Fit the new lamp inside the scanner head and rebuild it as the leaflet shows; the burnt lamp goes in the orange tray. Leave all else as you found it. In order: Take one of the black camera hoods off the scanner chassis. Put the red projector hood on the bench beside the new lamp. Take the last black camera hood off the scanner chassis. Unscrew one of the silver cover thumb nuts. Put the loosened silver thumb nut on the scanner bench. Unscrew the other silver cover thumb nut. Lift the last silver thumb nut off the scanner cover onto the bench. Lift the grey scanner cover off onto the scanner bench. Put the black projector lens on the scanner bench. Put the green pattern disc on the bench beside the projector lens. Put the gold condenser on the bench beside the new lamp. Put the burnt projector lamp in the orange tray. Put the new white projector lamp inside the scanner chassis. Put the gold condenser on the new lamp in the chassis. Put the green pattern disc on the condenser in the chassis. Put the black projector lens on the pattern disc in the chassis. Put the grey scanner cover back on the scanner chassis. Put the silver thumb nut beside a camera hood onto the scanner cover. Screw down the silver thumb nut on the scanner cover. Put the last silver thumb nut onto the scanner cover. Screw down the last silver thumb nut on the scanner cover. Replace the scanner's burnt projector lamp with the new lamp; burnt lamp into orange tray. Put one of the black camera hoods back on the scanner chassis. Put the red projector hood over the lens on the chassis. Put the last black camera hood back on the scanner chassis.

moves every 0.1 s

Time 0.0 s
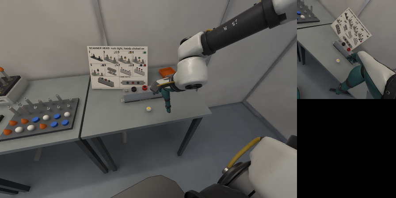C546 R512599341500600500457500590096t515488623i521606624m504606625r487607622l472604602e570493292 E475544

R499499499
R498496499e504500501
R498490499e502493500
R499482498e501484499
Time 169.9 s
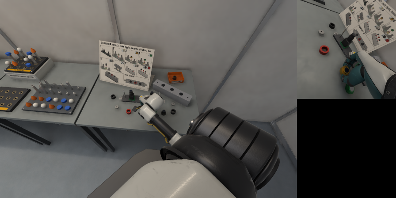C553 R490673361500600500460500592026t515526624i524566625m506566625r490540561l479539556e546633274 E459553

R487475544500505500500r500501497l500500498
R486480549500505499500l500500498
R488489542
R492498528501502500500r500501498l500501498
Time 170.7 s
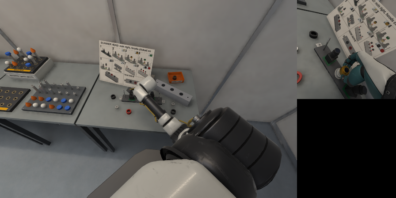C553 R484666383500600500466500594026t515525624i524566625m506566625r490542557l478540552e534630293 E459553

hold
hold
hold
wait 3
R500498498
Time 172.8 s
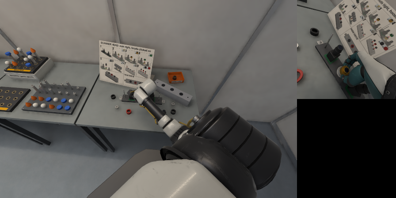C553 R484670382500600500466500594026t515525624i524566625m506566625r490542556l478541551e534630291 E459553

Rt500498500i500502500m500502500
Rt500496500i500504500m500504500
Rt500493500i500509500m500509500r500499502l500500501
Rr500499504l501498503
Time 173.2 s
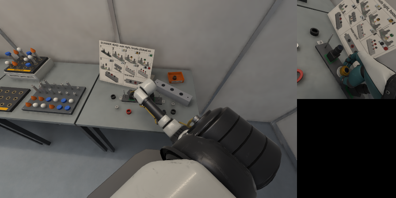C553 R484670382500600500466500594039t515519624i524573625m506573625r490542558l478541552e534630291 E459553

Rt500497500l501498505
Ri500501500r500499506l500499503
Rl500500502
Rr500499504l500500502
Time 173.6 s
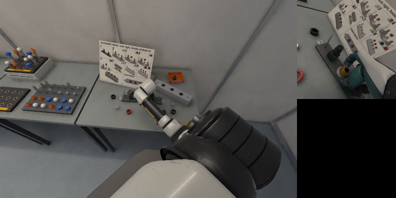C553 R484670382500600500466500594044t515517624i524576625m506576625r490540564l478539556e534630291 E459553

R500491499500501500500
R500479499500503500500r500500502l500500502
R502473495500504500500
R506474488500505500500l501500502
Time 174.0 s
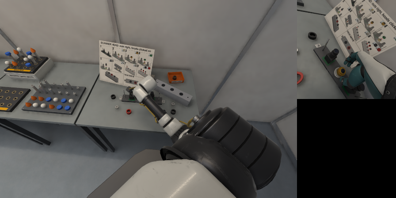C553 R485663381500600500470500596044t515517624i524576625m506576625r490540566l478539558e535630292 E459553

R513481477500507500500
R519486466500509500500
R523493460500512500500
R526499459499515499500
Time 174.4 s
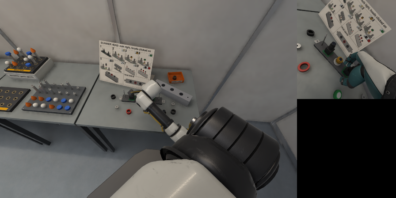C553 R493658368500600501485499599044t515517624i524576625m506576625r490540566l479539560e543632283 E459553

R527507463499516499500
R528514470500516500500
R523520480500513500500
R516524489500510500500
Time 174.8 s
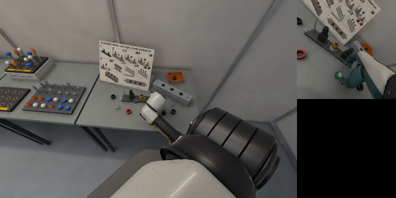C553 R504665357500600501506499600044t515517624i524576625m506576625r490540566l479539560e550632270 E459553

R508520496
R502510499500502499500
R500502500
hold
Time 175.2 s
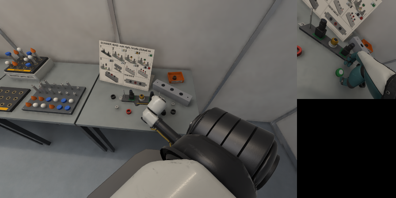C553 R506669356500600501509499600044t515517624i524576625m506576625r490540566l479539560e551632268 E459553

R499500500
hold
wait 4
R498499500
hold
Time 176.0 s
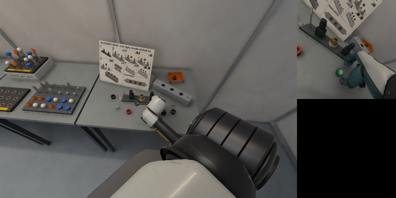C553 R506670357500600501509499600044t515517624i524576625m506576625r490540566l479539560e551632268 E459553

hold
hold
R499507500
R499516500
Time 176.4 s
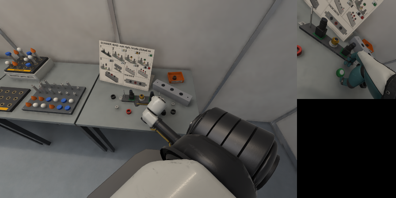C553 R505672357500600501509499600044t515517624i524576625m506576625r490540566l479539560e550632267 E459553

R499520500
R499517500
R499510500
R499504499
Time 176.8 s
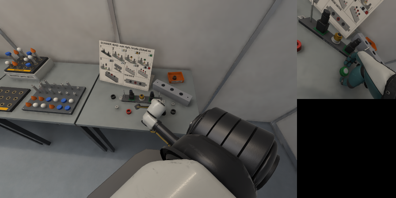C553 R505678357500600501509499600044t515517624i524576625m506576625r490540566l479539560e549633266 E459553

R499501499
hold
hold
Rt500505500i500495500m500495500
hold
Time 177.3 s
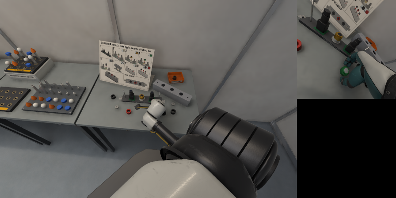C553 R505678357500600501509499600039t515519624i524573625m506573625r490540566l479539560e549633266 E459553

Ri500495500m500495500
Rt500504500i500495500m500495500
Ri500495500m500495500
Rt500504500i500495500m500495500
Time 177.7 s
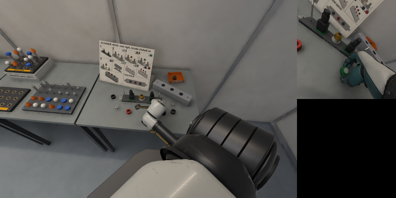C553 R505678357500600501509499600030t515523624i524567625m506567625r490540566l479539560e549633266 E459553

Rt500504500i500495500m500495500
Rt501500500i500499500m500499500
Rt501507499i499498499m500497499r500500499l500500499
Rt501514497i499495498m500495497r500500497l500500498
